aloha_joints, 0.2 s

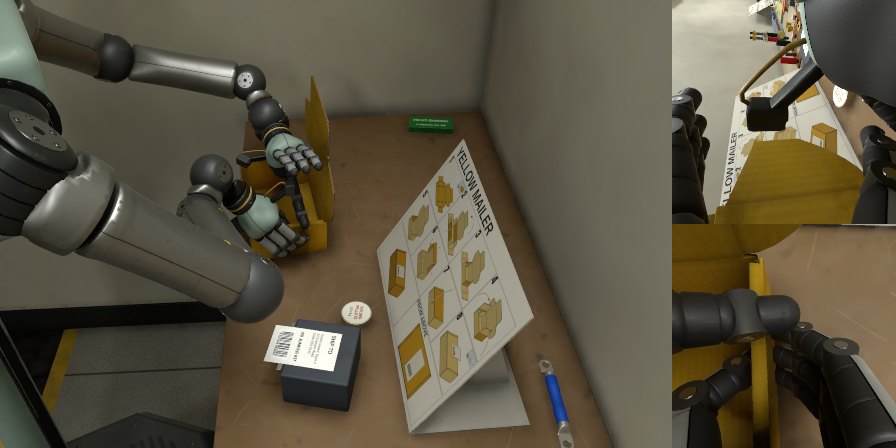R joints 42 10 -99 94 57 -98 143, 486 12 41, 56 -20 -80, -29 -96 3, 3, tips 0 -25 143, 23 -4 145, 0 -4 145, -23 -4 145. L joints 41 36 -57 80 -51 39 24, 507 -1 168, -11 -98 -16, 1 16 -99, 126, tips 0 76 145, 23 -74 147, 0 -74 147, -23 -74 147. Torso joints 815. Base. Camera 124 -895 942, 34 67 -66, 89 -46 -2
[0.707, 0.628, -0.995, 1.395, -0.895, 0.678, 0.416, 1.00, 0.000, 0.076, 0.145, 0.023, -0.074, 0.147, 0.000, -0.074, 0.147, -0.023, -0.074, 0.147, 0.729, 0.179, -1.726, 1.646, 1.000, -1.709, 2.502, 0.02, 0.000, -0.025, 0.143, 0.023, -0.004, 0.145, 0.000, -0.004, 0.145, -0.023, -0.004, 0.145, 0.815, 0.000, 0.000, 0.000]

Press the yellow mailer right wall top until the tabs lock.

[0.706, 0.629, -0.993, 1.396, -0.895, 0.677, 0.418, 1.00, 0.000, 0.076, 0.145, 0.023, -0.074, 0.147, 0.000, -0.073, 0.147, -0.023, -0.074, 0.147, 0.720, 0.178, -1.723, 1.635, 0.997, -1.706, 2.497, 0.00, 0.000, 0.005, 0.130, 0.023, -0.020, 0.135, 0.000, -0.019, 0.136, -0.023, -0.018, 0.136, 0.815, 0.000, 0.000, 0.000]
